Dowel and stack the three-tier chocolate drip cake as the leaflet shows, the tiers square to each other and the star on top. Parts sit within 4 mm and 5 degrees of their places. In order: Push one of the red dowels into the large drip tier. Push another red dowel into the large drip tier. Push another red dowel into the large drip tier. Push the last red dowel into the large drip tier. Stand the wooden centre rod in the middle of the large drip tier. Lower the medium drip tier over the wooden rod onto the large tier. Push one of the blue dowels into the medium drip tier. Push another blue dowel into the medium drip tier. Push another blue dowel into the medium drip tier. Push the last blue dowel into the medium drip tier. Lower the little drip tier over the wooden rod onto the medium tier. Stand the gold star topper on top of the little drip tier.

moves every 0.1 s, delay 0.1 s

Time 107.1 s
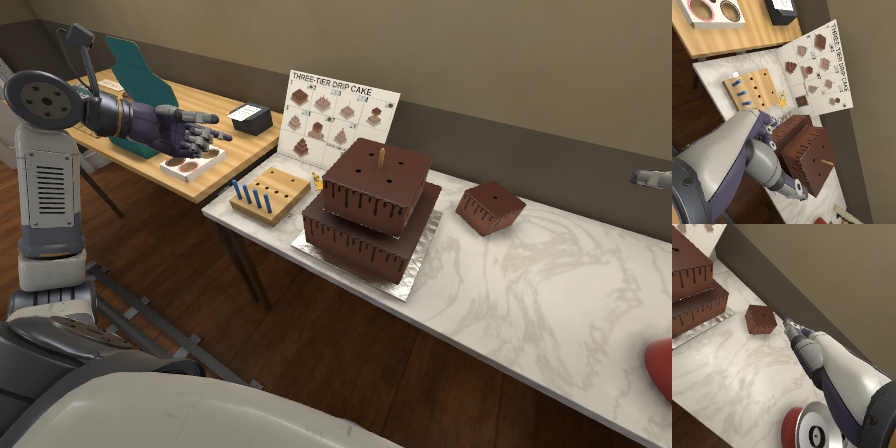C549 R611567305495600501532501595027t556604574i526640601m504651605r482645598l460623585e640543210 L446562364598518511520431431072t516512623i515395624m506457574r490460567l478461560e390601291

Ri501503496 B498490529
B499495515
Ri500504495
hold
hold
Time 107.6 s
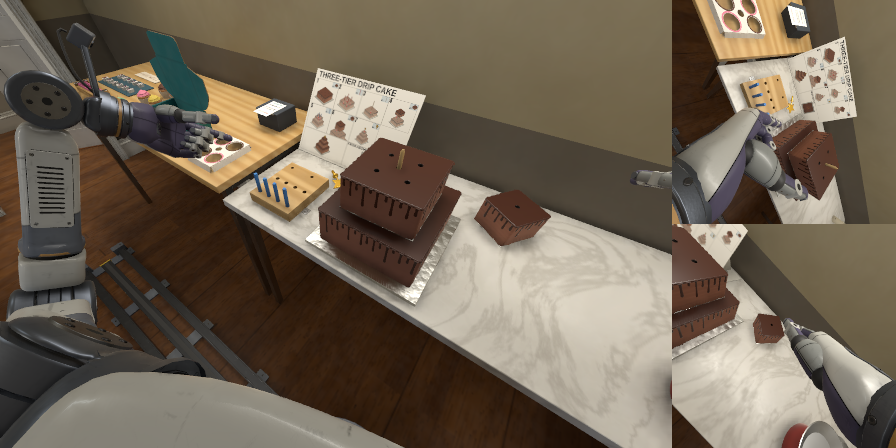C549 R611567305495600501532501595027t556604574i526641601m504651605r482645598l460623585e640543209 L446562364598518511520431431072t516512623i515395624m506457574r490460567l478461560e390601291

hold
Ri500499500
Ri500503496
hold
hold
Ri501503496
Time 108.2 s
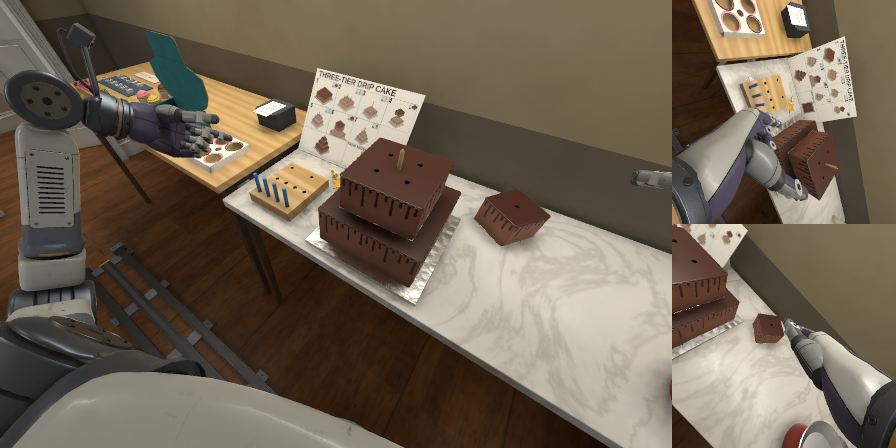C549 R611567305495600501532501595027t556604574i526641600m504651605r482645598l460623585e640543209 L446562364598518511520431431072t516512623i515395624m506457574r490460567l478461560e390601291

Ri500499500
Ri501503496
hold
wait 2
Ri500499500
Ri500503496
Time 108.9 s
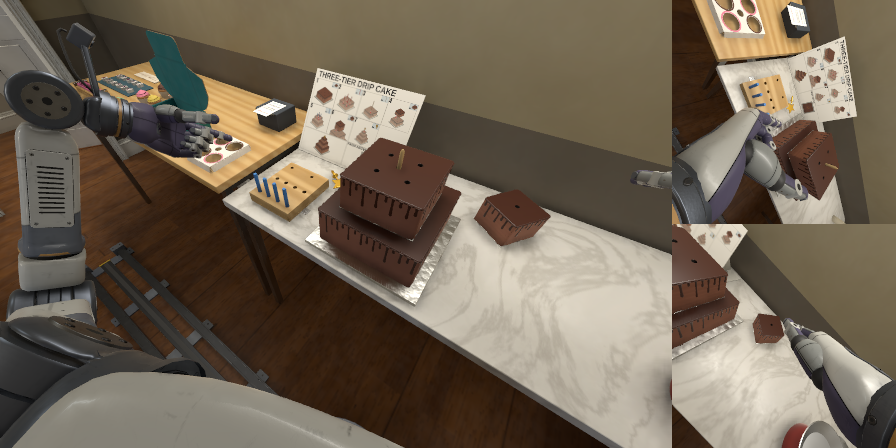C549 R611567305495600501532501595027t556604574i527641600m504651605r482645598l460623585e640543209 L446562364598518511520431431072t516512623i515395624m506457574r490460567l478461560e390601291

hold
hold
hold
Ri500499500
Ri500502497
Ri500503496
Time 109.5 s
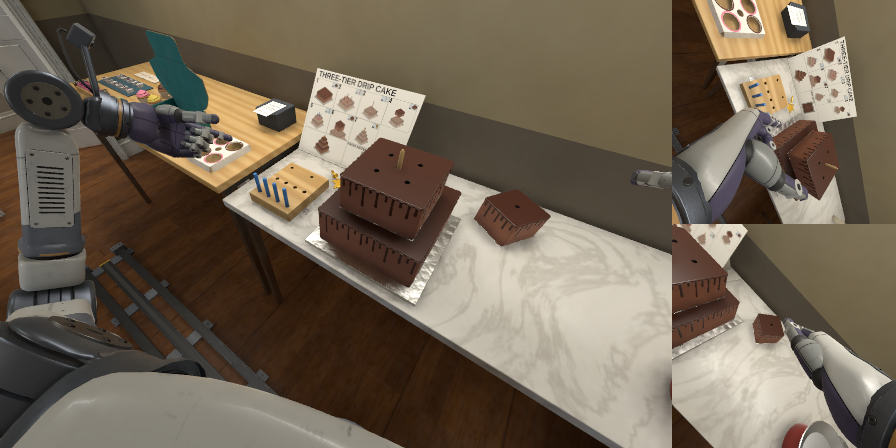C549 R611567305495600501532501595027t556604574i526640602m504651605r482645598l460623585e640543209 L446562364598518511520431431072t516512623i515395624m506457574r490460567l478461560e390601291

hold
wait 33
L501500503502503503500t499496502i500502501
L503501505504506506500t499482502i500512502
L504502508506508508500t500483501
L505501510508510510500t500489500i500513500
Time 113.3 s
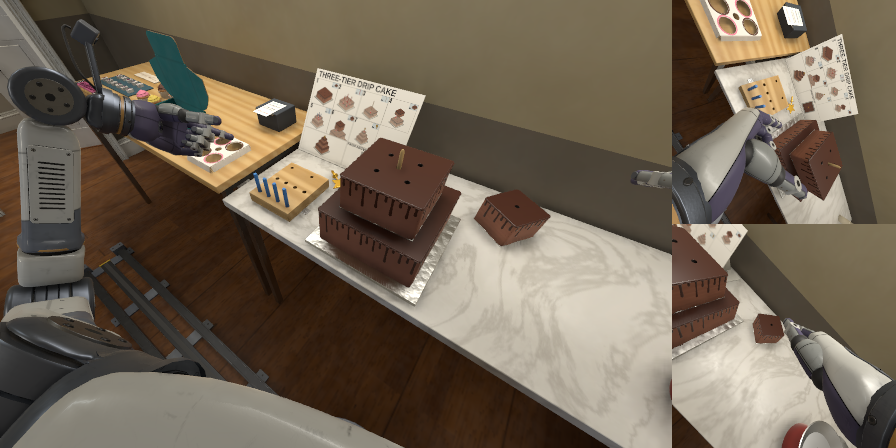C549 R611567305495600501532501595027t556604574i526641601m504651605r482645598l460623585e640543209 L447562366597524506520435427058t515503625i515403626m506457574r490460567l478461560e389598293

L506501510509511511500t501496500i500510500
L506502510509512511500t500498498i500510499
Ri500499500 L506503510509512512500t500499498i500511500
Ri501503496 L506502510509511512500t500492499i500511500
L507502509509511511500t500489500i500512500
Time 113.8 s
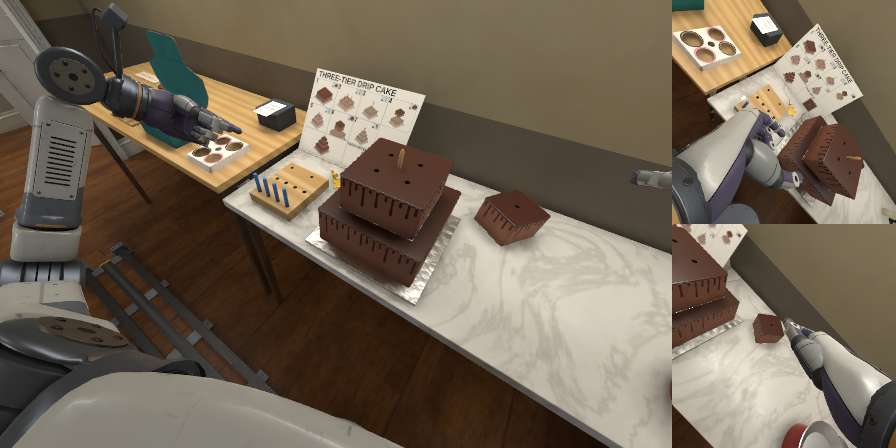C549 R611567305495600501532501595026t556604574i526639602m504651605r482645598l460623585e640543209 L450564370589544491515452414040t515493625i515421625m506457574r490460567l478461560e387588298

L507503509508512511500t500489500i500511500
L506503509508512511500t500490500i500505500
Ri500503496 L506503509509511511500t500490500i500504500
Ri500499500 L506504508509511511500t500497500
Ri500503496 L506503508509511512500t500498499i500508498m500500499r500500498l501499499
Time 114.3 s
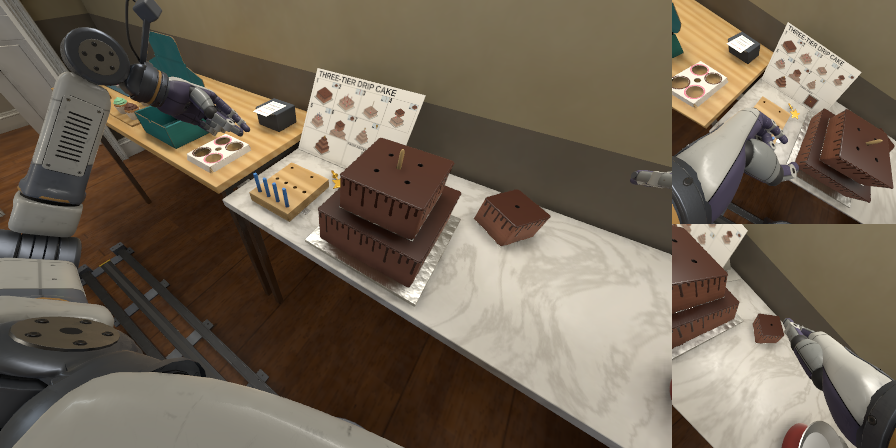C549 R611567305495600501532501595027t556604574i527641601m504651605r482645598l460623585e640543209 L453567375575564481503468405018t515477625i515432626m506457574r490460567l478461560e388581304

L507503508509511512500t500496500i500501500m500500501r500500499l501500500
L507504508509511511500t500497500i500502500m500499500
L506505507508512511500t500493499i500505499m500500498r500499498l500500498
L506505507508512512500t500499500i500501500m500499500r500499500l500499500
Ri500499500 L506505507509512511500t500499500i500497500m500500501r500500501l500500501
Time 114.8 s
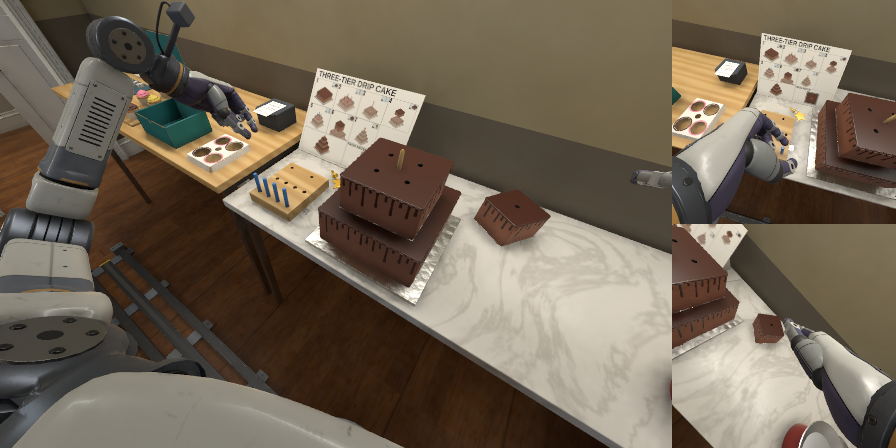C549 R611567305495600501532501595027t556604574i526641600m504651605r482645598l460623585e640543209 L455570379554581478486483402009t515472624i516439625m506456573r490460565l479461558e392578311

Ri500503496 L506506507509512511500
L506506506509511511500
L507506506509511512500
L506507506509512512500
Ri500499500 L506507506509512511500
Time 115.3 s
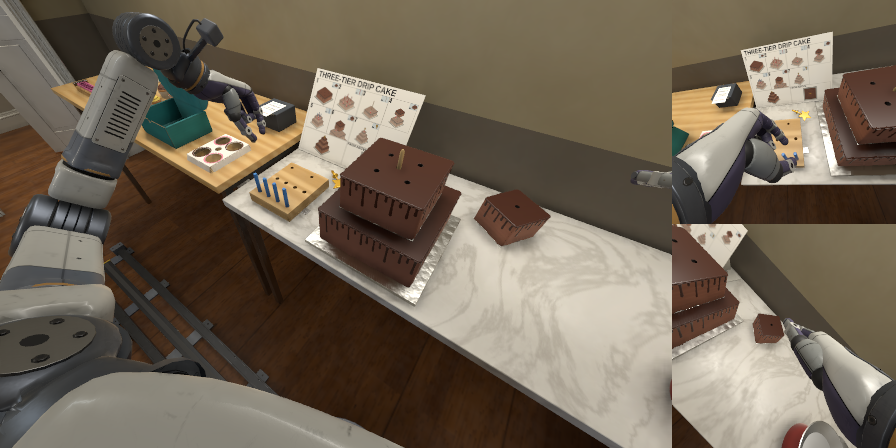C549 R611567305495600501532501595027t556604574i526641600m504651605r482645598l460623585e640543209 L458573383530594484467494406012t515472624i516435625m506456574r490460566l479461560e396577316

Ri501503496 L506507505509511511500
L506508504509511511500
L505508504509512511500
Ri500503496 L505511505508511511500
L508521509506508508500
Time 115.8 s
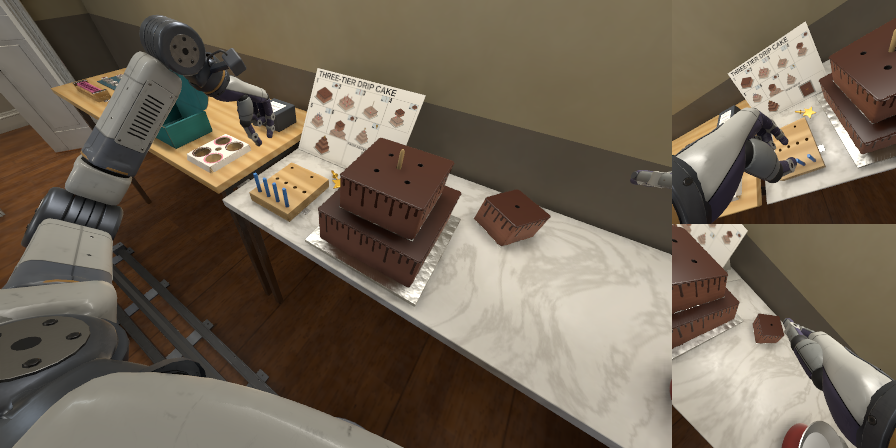C549 R611567305495600501532501595027t556604574i527641600m504651605r482645598l460623585e640543209 L459578386507600496448500415012t515472624i516435625m506456574r490460566l479461560e399577318

Ri500499500 L510533513504505505500
Ri500503496 L508542513
L505544510500501501500
L503546505
L502545502
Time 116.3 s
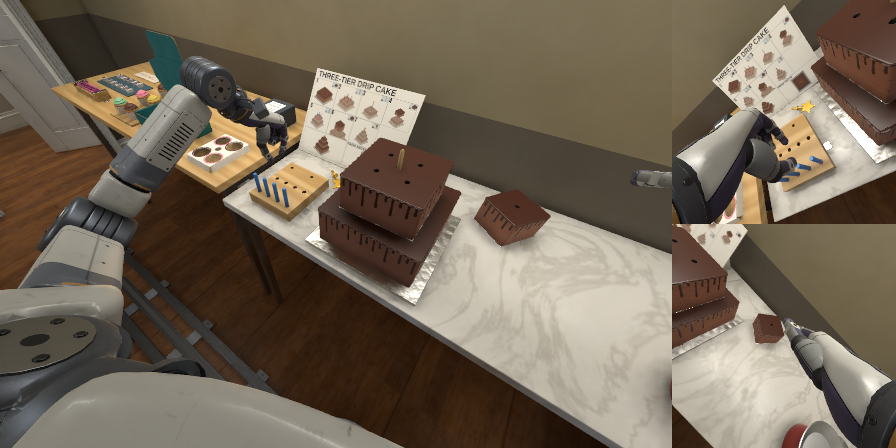C549 R611567305495600501532501595027t556604574i526641601m504651605r482645598l460623585e640543209 L463598392500600499442499418012t515472624i516435625m506456574r490460566l479461560e400585316

L500544501
Ri500499500 L500544501
Ri501503496 L500537500
L500528500
L500515500
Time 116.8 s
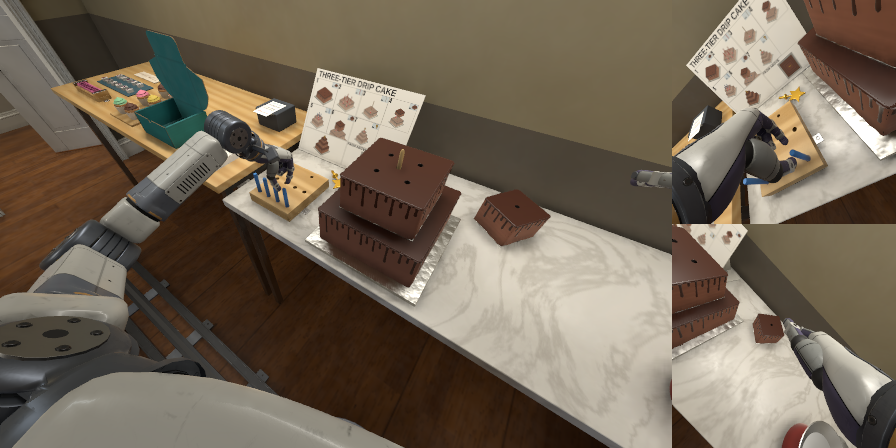C549 R611567305495600501532501595027t556604574i526640602m504651605r482645598l460623585e640543209 L463620392500600500442499418012t515472624i516435625m506456574r490460566l479461560e399592311

hold
Ri500499500
Ri500503497
Lt500496500i500503500
hold
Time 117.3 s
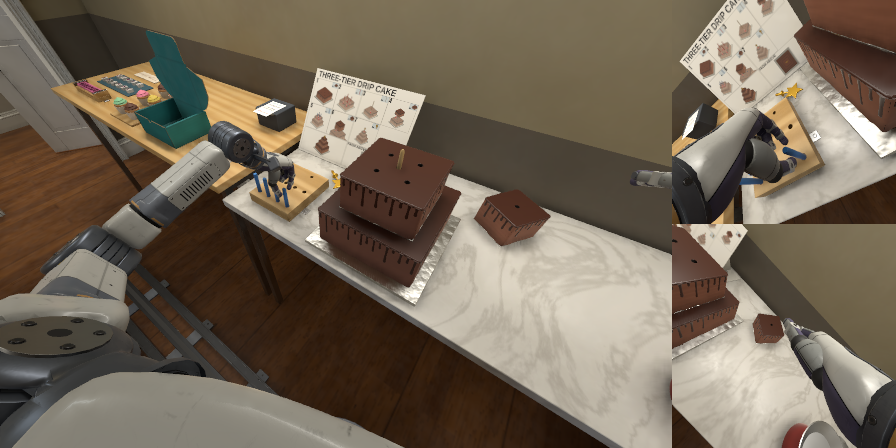C549 R611567305495600501532501595028t556604574i527642600m504651605r482645598l460623585e640543209 L463622392500600500442500418011t515471624i516435625m506456574r490460566l479461560e399592310

Ri500500499 L500500501t500496500
Ri500500499 Lt500496500i500503500
Ri500500499 Li500503500
Ri500503496 Lt500497500i500503500
Lt499497500i500503500
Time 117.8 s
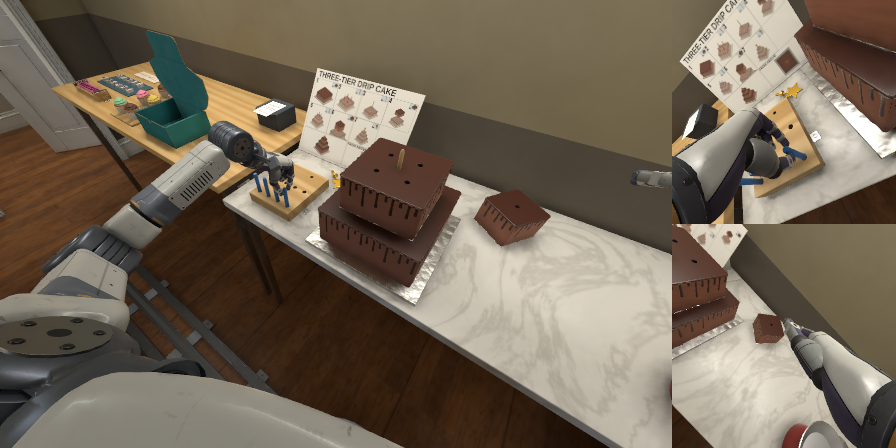C549 R611567305495600501532501595027t556604574i526640601m504652605r482645598l460623585e640543209 L463622393500600500442500418002t515465624i516440625m506456574r490460566l479461560e400592310

Lt499496500i500504500
Lt500499499i500501499
Lt501495498i501505498m500500498r500500498l500499498
Lt501494498i501506498m500500497r500500497l501500497
Lm500500497l501500497
Lm500500497r500500497l500500497
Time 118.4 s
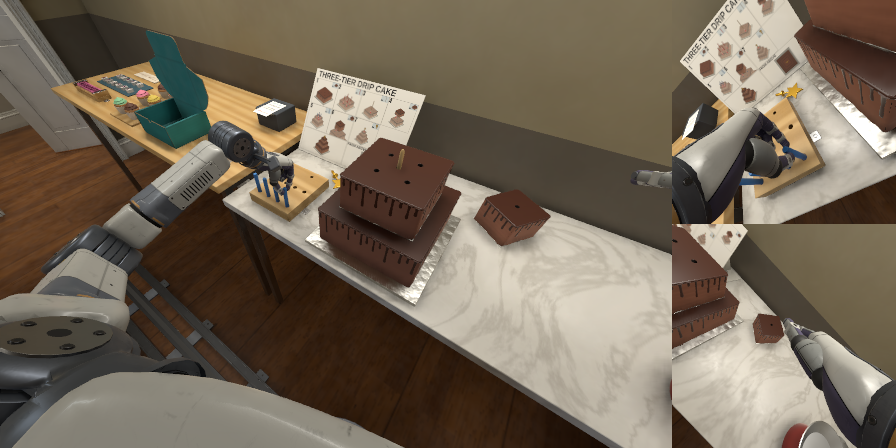C549 R611567305495600501532501595027t556604574i526640601m504652605r482645598l460623585e640543209 L463622393500600500442500418001t515464624i516441625m506456572r490460564l479461557e400592310

Lt501494498m500500497r500500497
L500498500m500500497r500500497l500500498
L500488500m500500497r500500497l500499498
L500475500
L500461500m500500497r499499498l500499498
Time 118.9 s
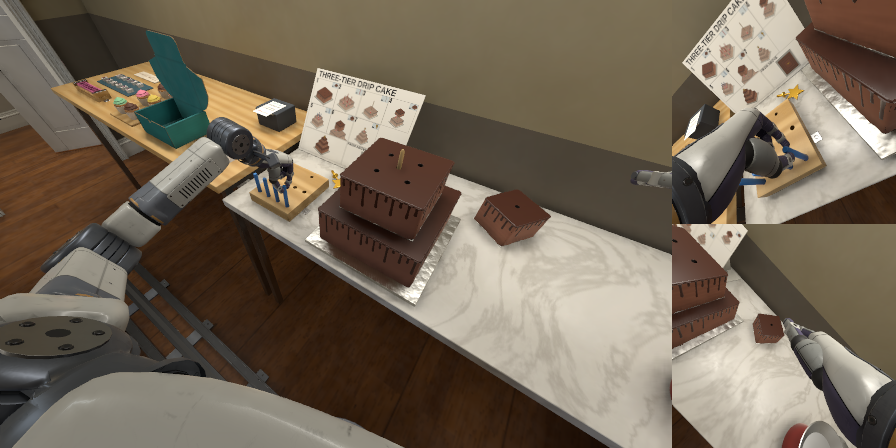C549 R611567305495600501532501595027t556604574i526640601m504652605r482645598l460623585e640543209 L463617393500600500442500418001t515464624i516441625m506456567r491460559l479460554e400591311

L500452499
L500448500
L500447500m500500499r500498499
L500447500
L500448500500500500500
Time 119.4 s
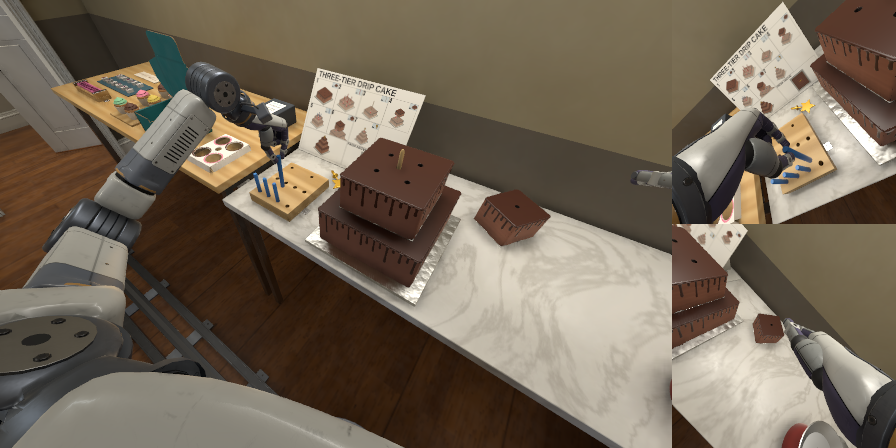C549 R611567305495600501532501595027t556604574i526641601m504652604r482645598l460623585e640543209 L463590392500600500442500418001t515464624i516441625m506456565r490458557l478459552e402581319

L503447499
L508448498
L515450498
L523454497
Rm500503497 L532460495
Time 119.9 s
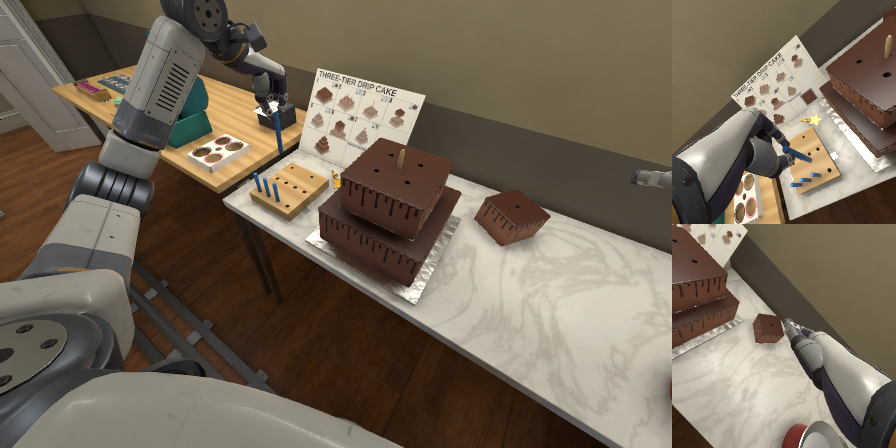C549 R611567305495600501532501595028t556604574i526641601m504652604r482645598l460623585e640543209 L469562391500600500442500418001t515464624i516441625m506456565r490458557l478459552e413569329

L539467493
Ri500499500m500502497 L545477492
Ri501503496 L549484491
Rm500499500 L551492491
Rm500499501 L552497491
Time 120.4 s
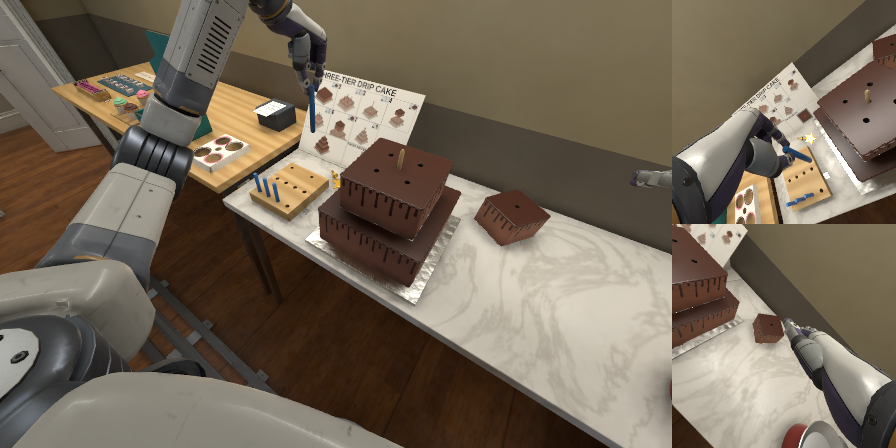C549 R611567305495600501532501595028t556604574i526640601m504654601r482645598l460623585e640543209 L494550387500600500442500418001t515464624i516441625m506456565r490458557l478459552e432561338

L552499491
Ri500503496 L552500491
Ri500499500 L552500491
Ri500503496 L552500491
L552500491
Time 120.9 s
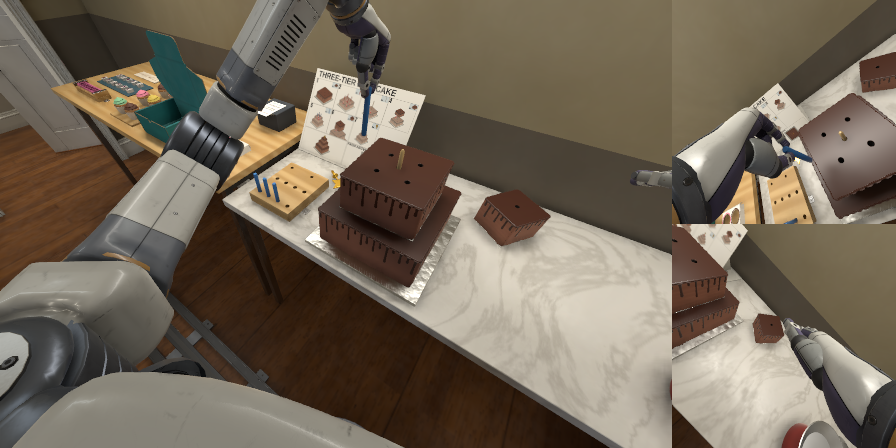C549 R611567305495600501532501595027t556604574i526639602m504653602r482645598l460623585e640543209 L522550382500600500442500418001t515464624i516441625m506456565r490458557l478459552e452558340

L552501491e537488498
L551501491e535488496
Re500500500 L548505491e527485496
Ri500499500 L538518493e512491497
Ri500503496 L523530496e501504500
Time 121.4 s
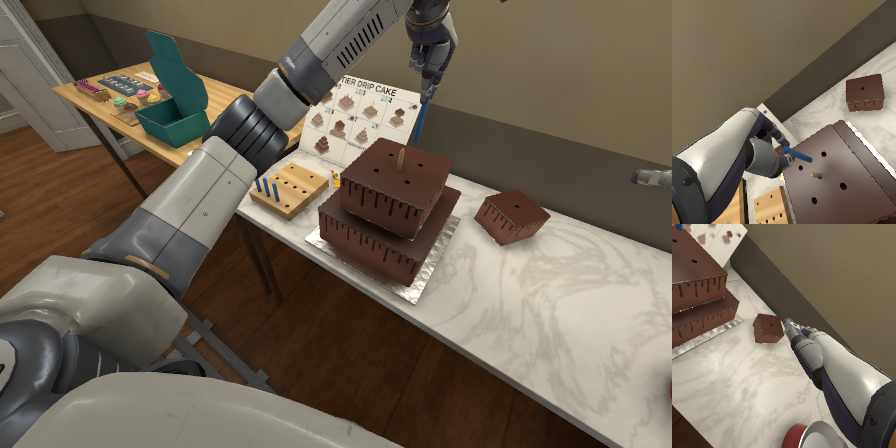C549 R611567305495600501532501595028t556604574i526640601m504653602r482645598l460623585e640543210 L548554378499600500442500418001t515464624i516441625m506456565r490458557l478459552e468551338

L509533499500500499500
L502527501
L500515501
Ri500499500
Ri501503496
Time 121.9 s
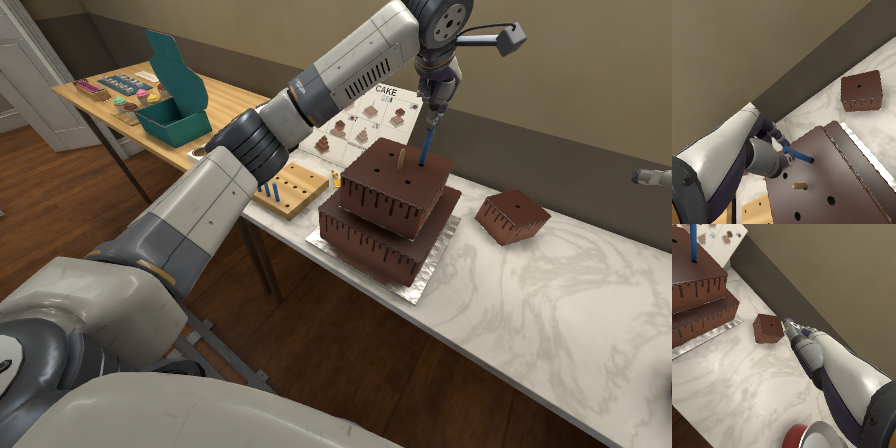C549 R611567305495600501532501595028t556604574i526640601m504653602r482645598l460623585e640543209 L551564378500600500442500418001t515464624i516441625m506456565r490458557l478459552e467557338

hold
hold
Ri500503496 L499501501
L499502501
Ri500499500 L500505500
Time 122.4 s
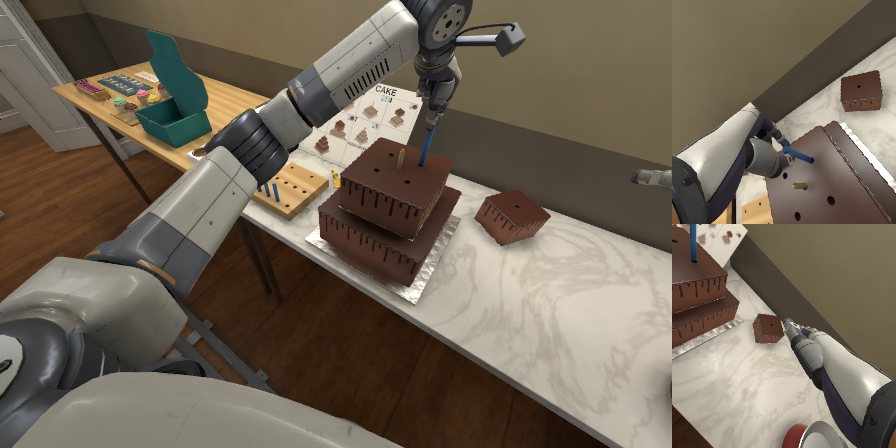C549 R611567305495600501532501595028t556604574i526641601m504653602r482645598l460623585e640543209 L551565378500600500442500418001t515464624i516441625m507456565r490458557l478459552e466557338

Ri500503496 L500507500
L500506500
L500502500
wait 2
Ri500499500
Ri501503496 L500501500
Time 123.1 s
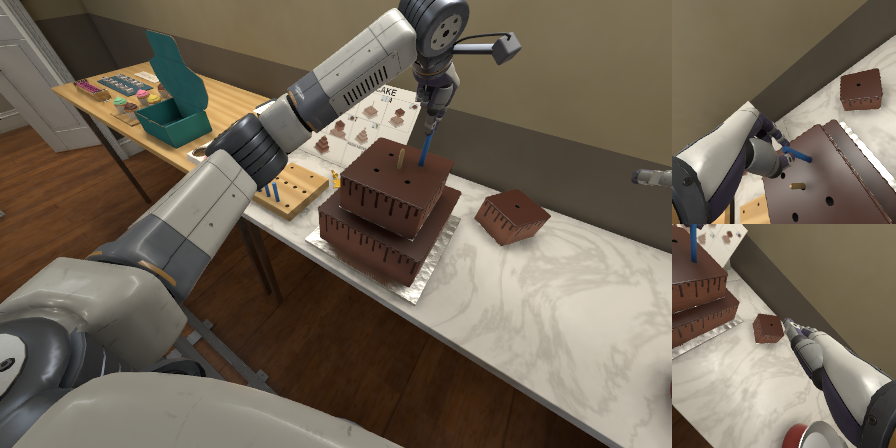C549 R611567305495600501532501595028t556604574i526641601m504653602r482645598l460623585e640543209 L551567378500600500442500418001t515464624i516441625m506456565r490458557l478459552e466558338

L499507499501500499500
L498514498502500499500
L498523498502500499500
Ri500499500 L500530499
Ri500503497 L501532500
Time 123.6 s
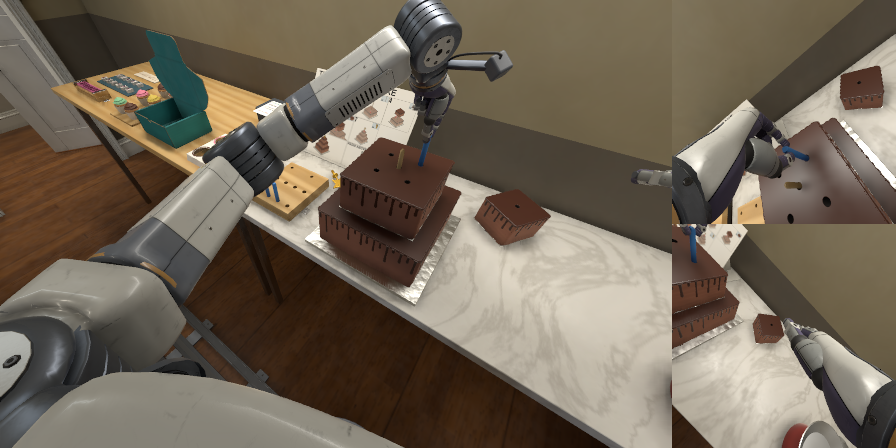C549 R611567305495600501532501595028t556604574i527641600m504653602r482645598l460623585e640543209 L550574377502600502442503418001t515464624i516441625m506456565r490458557l478459552e463565338

L500530501
L500521500
Ri500500499 L500513500
Ri500500499
Ri500500499
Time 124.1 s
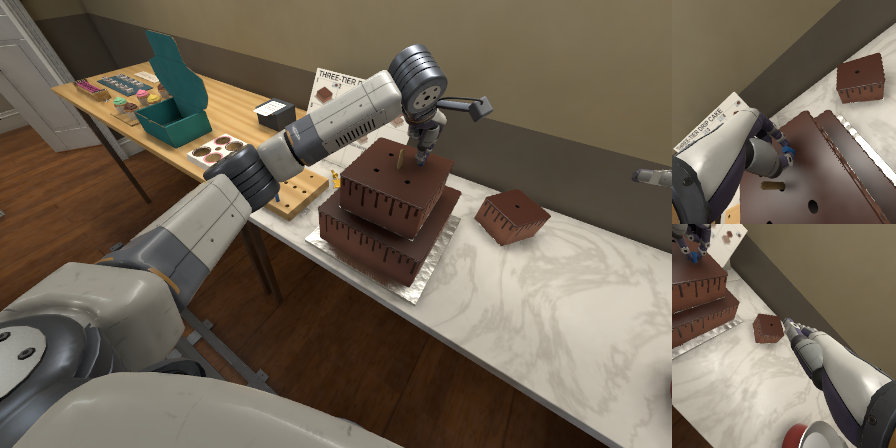C549 R611567305495600501532501595028t556604574i526641600m504653602r482645598l460623585e640543209 L550586377502600502442503418001t515464624i516441625m506456565r490458557l478459552e461571337

Ri500503496 L500500500
hold
Lt501496499
Lt500499500i500502500
Lt500501500i500499500
Lt500503500i500497500
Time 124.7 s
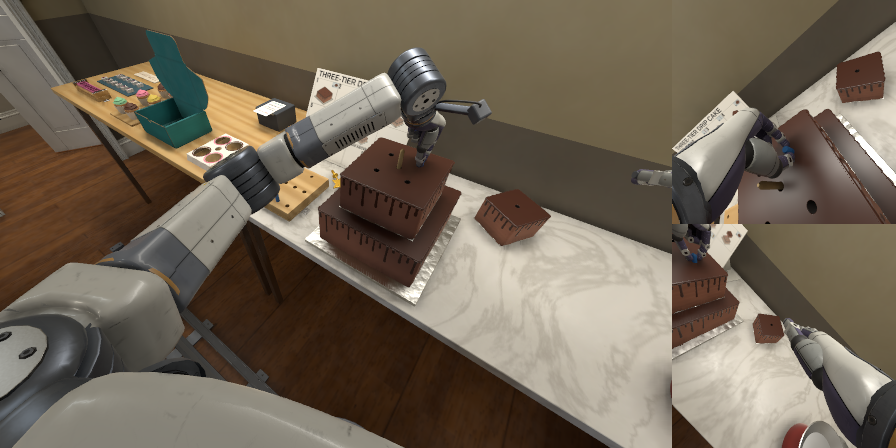C549 R611567305495600501532501595028t556604574i526640601m504653602r482645598l460623585e640543209 L550586377502600502442503418002t516465624i516441625m507456565r490458557l478459552e461571337

Lt500504500i500495500
Lt500504500
Lt500504500i499497500m500500502r500500502l500501502
Lm500500504r500500504l501502503
L500497500t500502500r500501504l500501505
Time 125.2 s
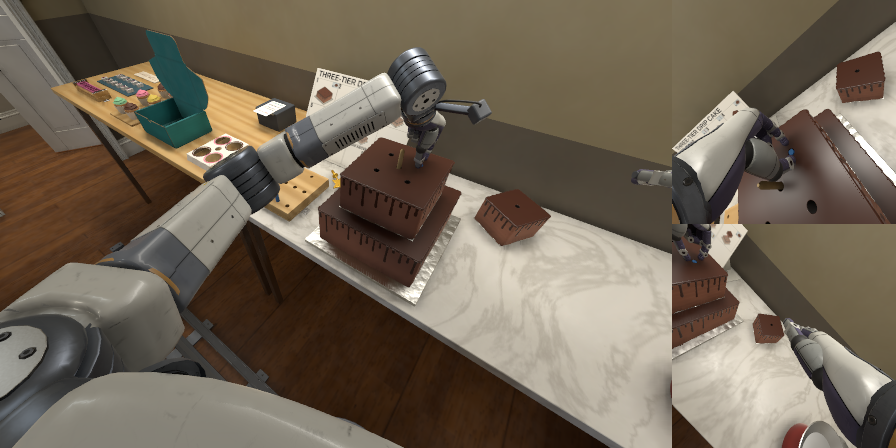C549 R611567305495600501532501595028t556604574i526640601m504653602r482645598l460623585e640543209 L550586377502600502442503418010t515470624i515435625m507456566r490458559l478460553e461571337

L500487500i500499500r500500503e501489502
L498475500m500500502r500500502l500500503
L489466502m500500502r500500502
L478465505m500500502r500500502l501500502
L463478508m500500502
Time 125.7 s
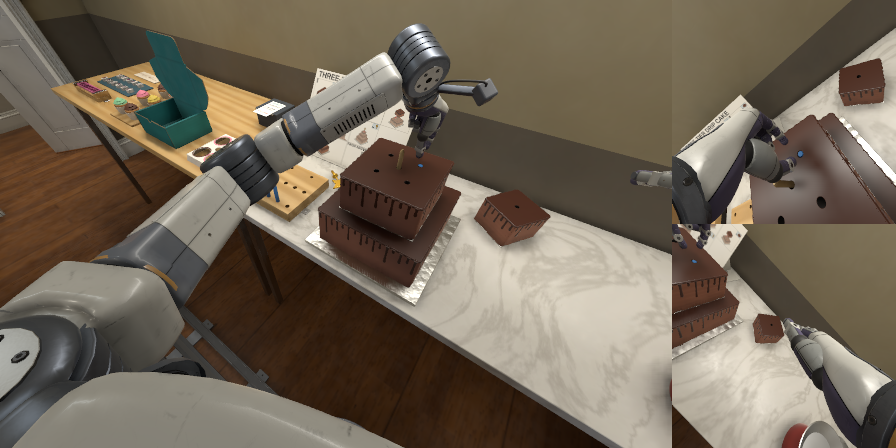C549 R611567305495600501532501595028t556604574i526641601m504653602r482645598l460623585e640543209 L547575378502600503442503418012t515472624i515434625m507456570r490458563l478461558e459564339

L451493511m500500502r500501501
L446501513499500500500m500500502r500501501
L446501513m500500502
L447500512499500501500r500501501e458502495
L447500512m499500502e458500493
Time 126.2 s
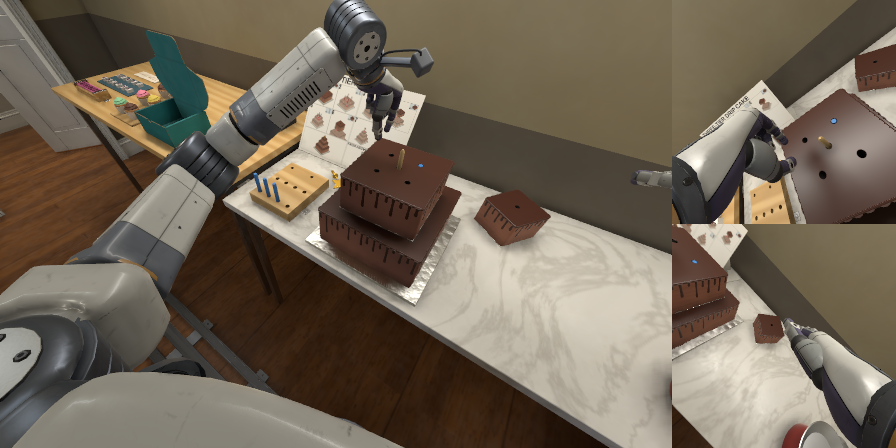C549 R611567305495600501532501595028t556604574i526641601m504653602r482645598l460623585e640543209 L521572384502600502442503418012t515472624i515434625m507456573r490459565l479461560e437566338

L446500512
L446500512m500500501
L446500512
Ri500499500 L447501512499500501500
Ri501503496 L448504512
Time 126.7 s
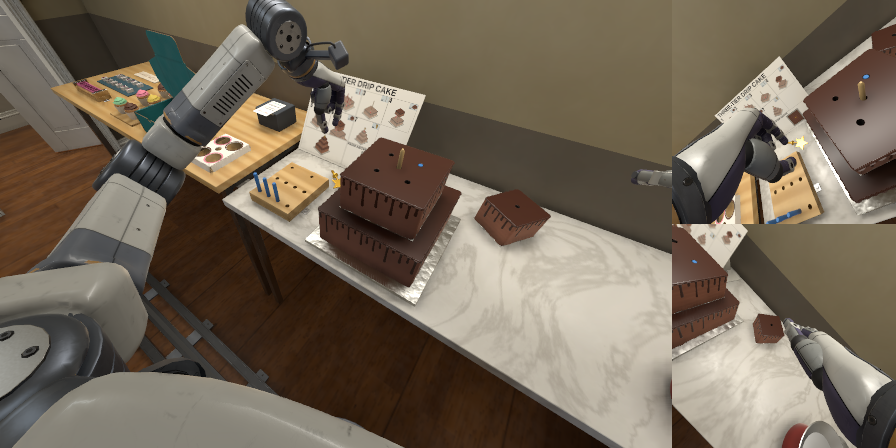C549 R611567305495600501532501595028t556604574i526640601m504653602r482645598l460623585e640543209 L491571390501600501442502418012t515472624i515434625m506456574r490460566l479461560e416567331

L449508512
L451515512
L455522510
Ri500503496 L462530509
Ri500499500 L469536507e478506482
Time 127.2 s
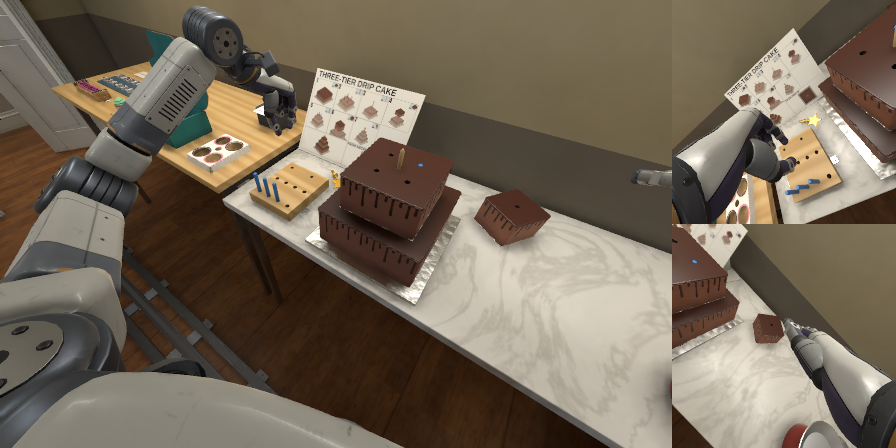C549 R611567305495600501532501595028t556604574i527641601m504653602r482645598l460623585e640543209 L465579396500600501442501418012t515472624i515434625m507456574r490460566l479461560e401570322

Ri500503496 L477541505e482507484
L484544504e487510486
L491546503e492512489
L495545502e494510491
Ri500499500 L498545500
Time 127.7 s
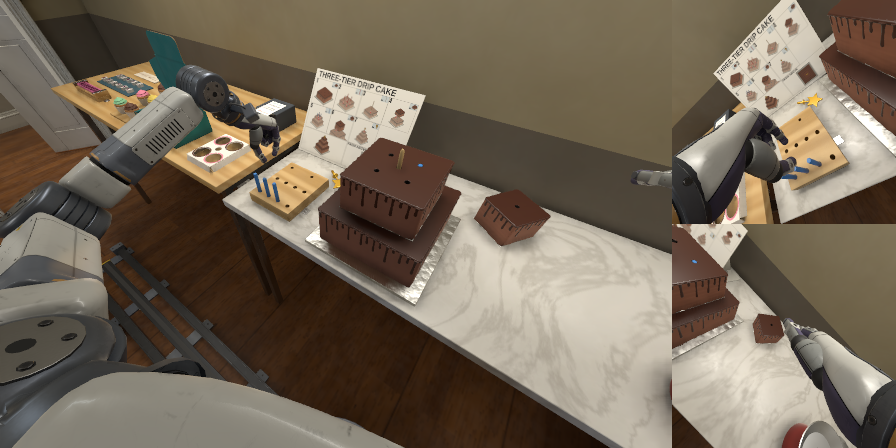C549 R611567305495600501532501595028t556604574i526641600m504653602r482645598l460623585e640543209 L456602398500600500442500418012t515472624i515434625m507456574r490460566l479461560e394575314

Ri500503496 L500544500500500500500
L500537500
L500528500
L500515500
hold
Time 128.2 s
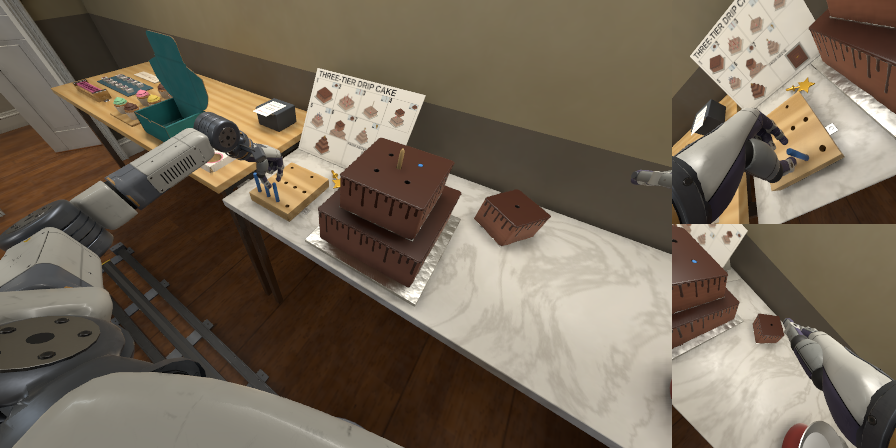C549 R611567305495600501532501595028t556604574i526641600m504653602r482645598l460623585e640543209 L455622398500600500442500418012t515472624i515434625m507456574r490460566l479461560e394580312

Ri500499500 L500500500
Ri501503496
Lt500496500i500505500
hold
Ri500503496 Li500505500
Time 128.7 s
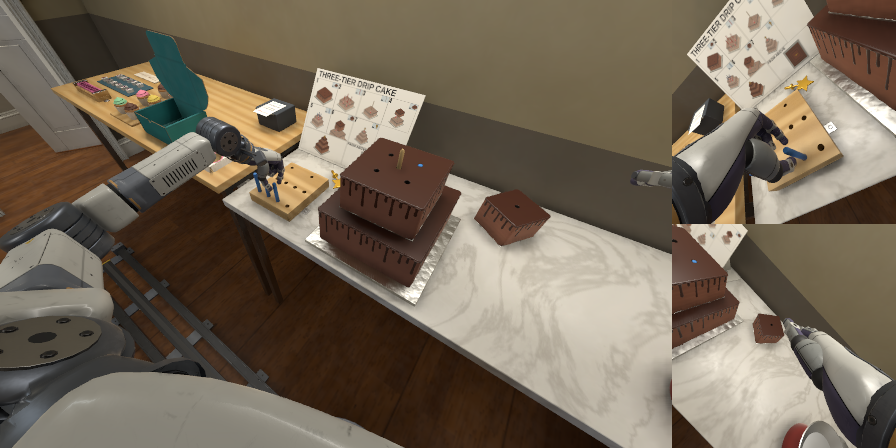C549 R611567305495600501532501595028t556604574i527641601m504653602r482645598l460623585e640543209 L455622398500600500442500418008t515470624i515436626m507456574r490460566l479461560e394580312

Lt500497500i501505500
Ri500499500 Lt500497500i501505500
Ri500503496 Lt500497500i501505500
Lt499500500i500502499
Lt500496499i500505498m500500499r500500499l500500499
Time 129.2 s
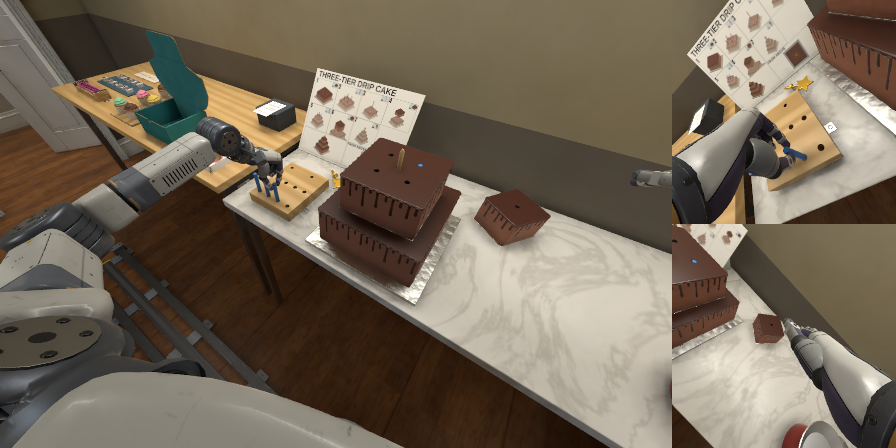C549 R611567305495600501532501595028t556604574i526640602m504653602r482645598l460623585e640543209 L455622398500600500442501418002t515467624i516442626m506456574r490460566l479461560e394580312

L500498500t501493498i501507498m500500497r500500497l500500497
L500487500l501500497
Ri500499500 L500472500t501493498m500500497r500500497
Ri501503496 L500458500i501507498m500500497r500500497l501499498
L500449499m500500497l500500498
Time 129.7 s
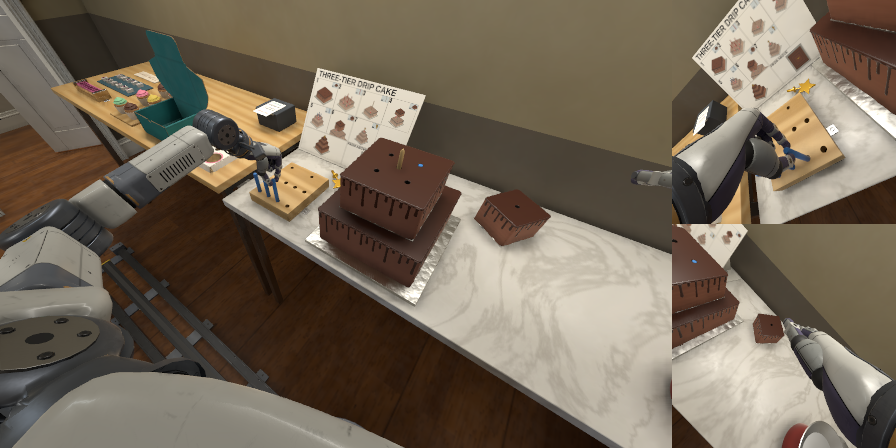C549 R611567305495600501532501595027t556604574i526639602m504653602r482645598l460623585e640543209 L455614398500600501442501418001t515466624i516443626m507456571r490460562l479461557e394577313

L501446499m500500497r500500497l500500498
L501445500m500500497l500500498
Ri500499500 L502446500
Ri500503497 L503445500t501493498m500500497r500499499l500499499
L510446499
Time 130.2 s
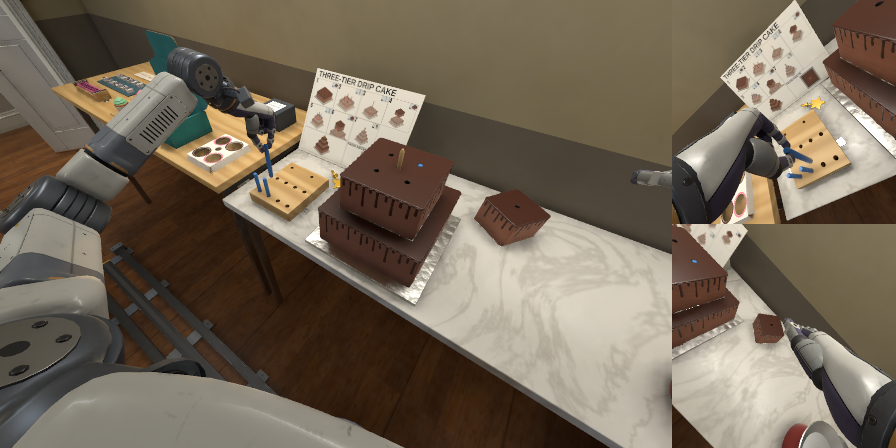C549 R611567305495600501532501595028t556604574i526639602m504653602r482645598l460623585e640543209 L456585398500600501442501418001t515466624i516443626m507456566r490460559l479460553e398569319

L519449497e521480520
Ri500500499 L532458496r499499499l500499499e526482521
Ri500500499 L542467495e530485521
Ri500500499 L549481494
Ri500503496 L553491493
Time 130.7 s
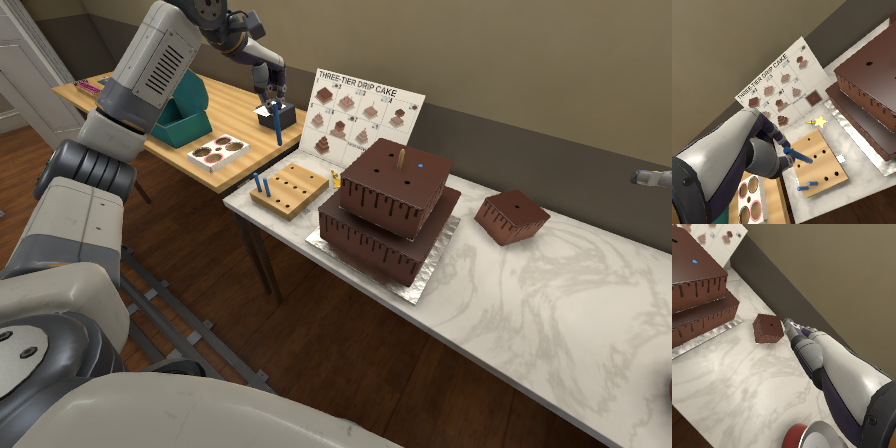C549 R611567305495600501532501595028t556604574i526640601m504653602r482645598l460623585e640543209 L471562396500600500442501418001t515466624i516443626m507456564r490458558l478459552e412561330

L554499493
L555503493
L555504493
L555505493
L555505493
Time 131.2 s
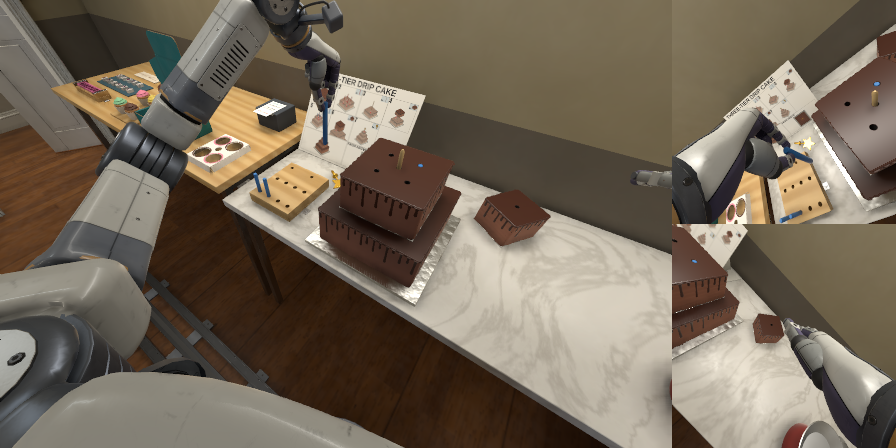C549 R611567305495600501532501595028t556604574i526640601m504653602r482645598l460623585e640543209 L501562392500600500442500418001t515466624i516443626m507456564r490458558l478459552e431561337

L555505493
L554504493e539494505
L551504493e537493503
L541503494
L529503496
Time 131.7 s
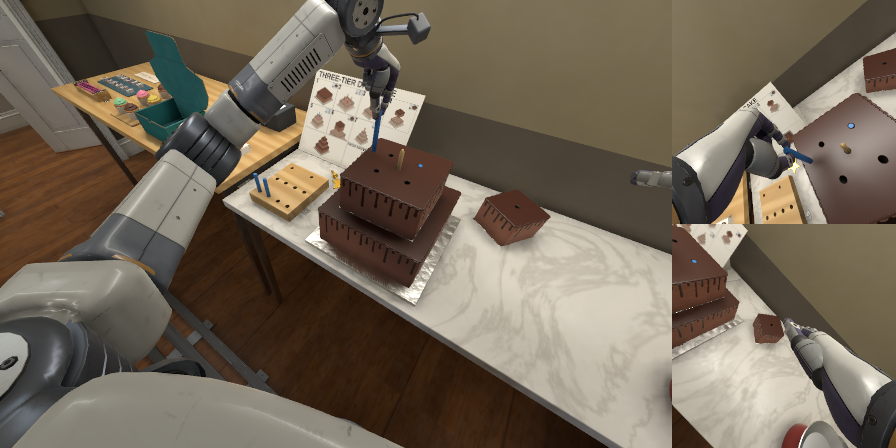C549 R611567305495600501532501595028t556604574i526640601m504653602r482645598l460623585e640543209 L529564389500600500442500418001t515466624i516443626m507456564r490458558l478459552e452558340

L515501498
hold
hold
hold
L500501502
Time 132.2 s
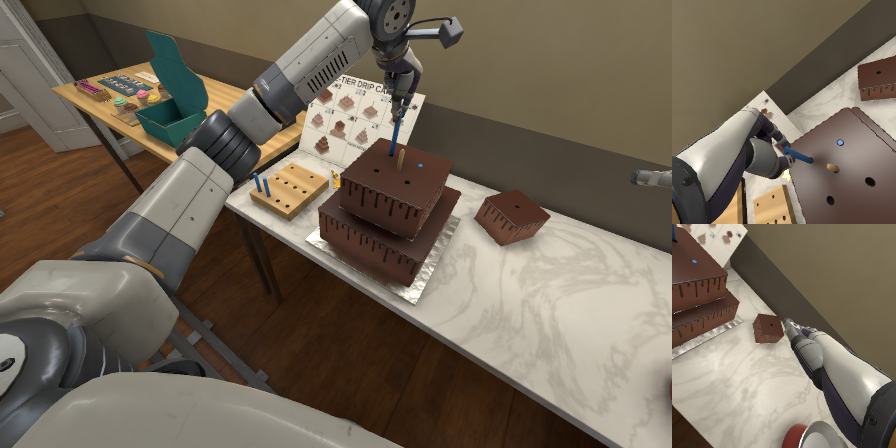C549 R611567305495600501532501595028t556604574i526641601m504653602r482645598l460623585e640543209 L535565388500600500442500418001t515466624i516443626m507456564r490458558l478459552e455558340

L501501504
L500501503
L500502501
L500504500
L500506499
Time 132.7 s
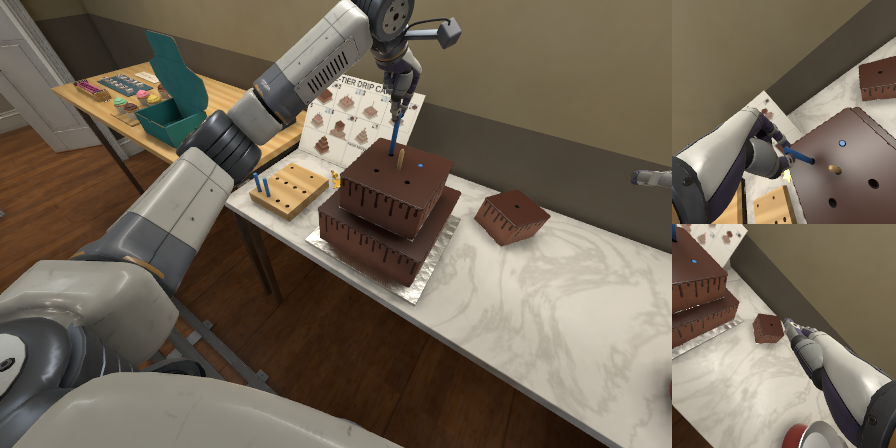C549 R611567305495600501532501595028t556604574i526641601m504653602r482645598l460623585e640543209 L535566389500600500442500418001t515466624i516443626m507456564r490458558l478459552e455558340

hold
hold
hold
Ri500499500 L498507498502500499500
Ri501503496 L497515496504500497500
